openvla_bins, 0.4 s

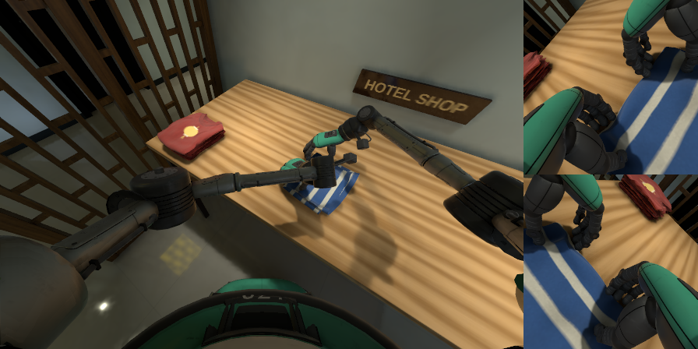R 212 -53 672, -3 65 76, -96 -22 16, 44, tips 15 18 124, 21 76 125, 4 76 125, -13 77 122, -28 79 109. L 124 23 614, 6 57 82, 40 74 -55, 44, tips 15 -17 124, 21 -76 125, 4 -76 125, -12 -76 122, -28 -78 109. Base. Head 0 48. Camera 1327, 0 -60 -80

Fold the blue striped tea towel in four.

128 130 131 128 128 128 116 128 128 128 128 128 128 128 128 128 128 128 128 128 128 128 128 130 130 128 128 128 117 128 128 128 128 128 128 128 128 128 128 128 128 128 128 128 128 128 128 128 128
